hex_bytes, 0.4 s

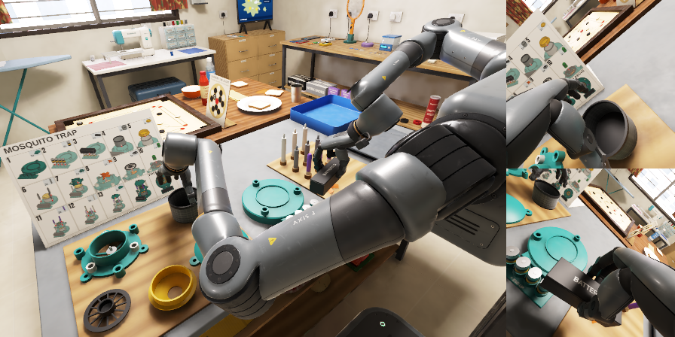R 206 461 670, 0 100 0, -76 0 65, 39, tips 17 18 123, 26 73 125, 6 73 124, -13 42 57. L -233 501 646, 0 100 -1, 59 -1 -80, 96, tips 17 27 115, 31 -119 115, 6 -121 116, -19 -120 113. Base. Camera 598, -2 55 83, 100 4 0

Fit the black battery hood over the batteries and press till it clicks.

C5E86788C7F77F9967BF7800800800800800800800800800800800800800800800800800800000800800800800800800800800800800800800800800800
